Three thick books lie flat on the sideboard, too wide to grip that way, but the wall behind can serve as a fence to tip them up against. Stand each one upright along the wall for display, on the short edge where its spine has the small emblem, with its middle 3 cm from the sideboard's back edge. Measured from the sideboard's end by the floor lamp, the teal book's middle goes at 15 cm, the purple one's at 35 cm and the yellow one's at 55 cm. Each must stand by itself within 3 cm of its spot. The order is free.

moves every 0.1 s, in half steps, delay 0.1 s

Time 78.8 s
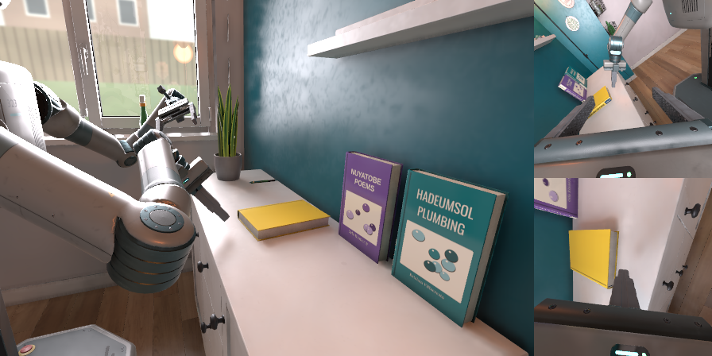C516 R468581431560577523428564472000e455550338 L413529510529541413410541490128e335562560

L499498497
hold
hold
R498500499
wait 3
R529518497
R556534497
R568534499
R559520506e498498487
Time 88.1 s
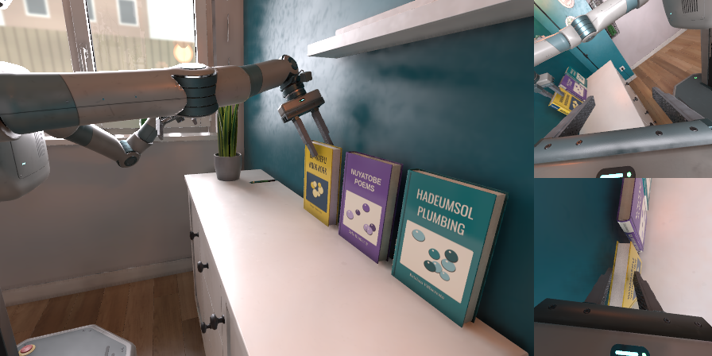C516 R540536455547585477414539468046e455495405 L413529510529541413410541490128e335562560

R506486500502500494500
hold
hold
R498498495
hold
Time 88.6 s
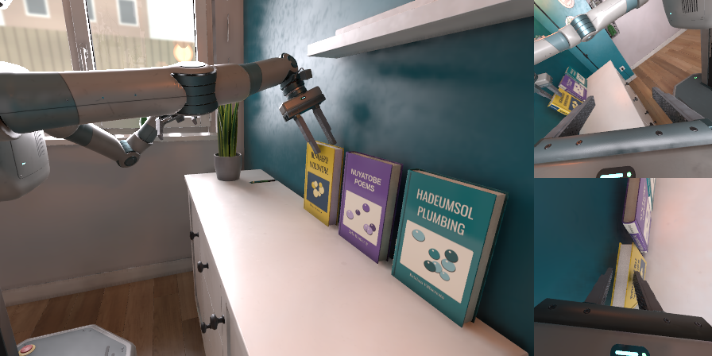C516 R541535455549584478415541468046e455495405 L413529510529541413410541490128e335562560

hold
hold
hold
R495488496502500494506
R493478495504500489512
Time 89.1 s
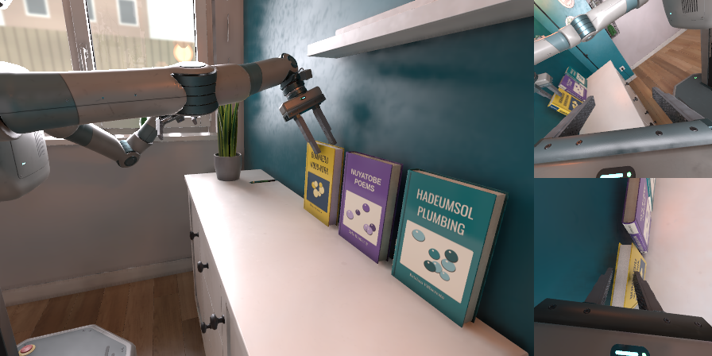C516 R541535455550584478415542468048e455495404 L413529510529541413410541490128e335562560

R494468494509498482500
R490464492510498478504
R469462487517494483500
R443464480520490490529
R420470469527484497500
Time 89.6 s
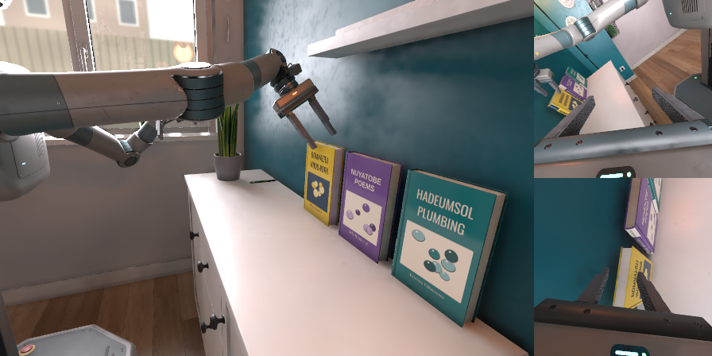C516 R536528454561578487422555470091e462497387 L413529510529541413410541490128e335562560

R406476460530480500500
R397484450532478501524
R390492446532478501500
R394500447529480502512
R405504451523484502500
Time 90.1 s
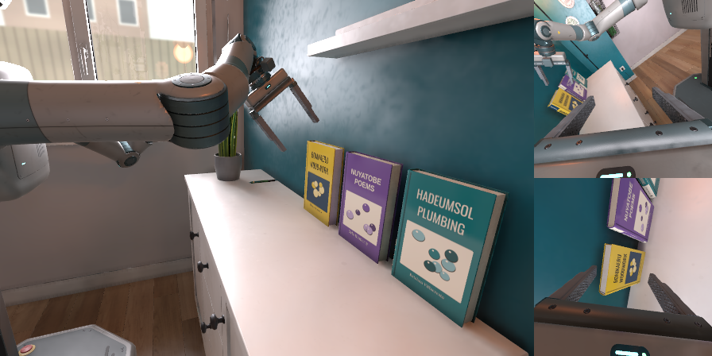C516 R515524445562577514428563472128e467507358 L413529510529541413410541490128e335562560

R430504464516488504500
R461502480
hold
hold
hold
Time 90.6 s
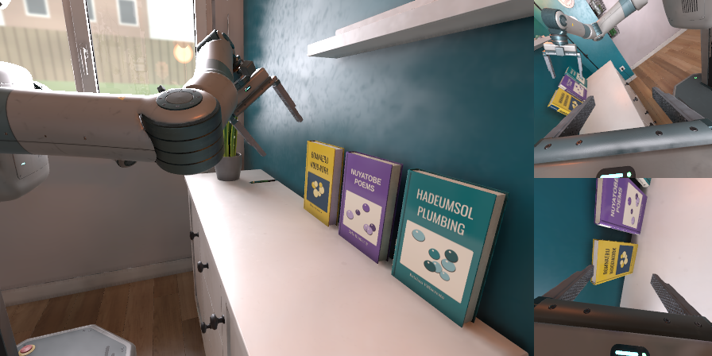C516 R507525440560576523429564473128e466511349 L413529510529541413410541490128e335562560

hold
hold
hold
hold
hold
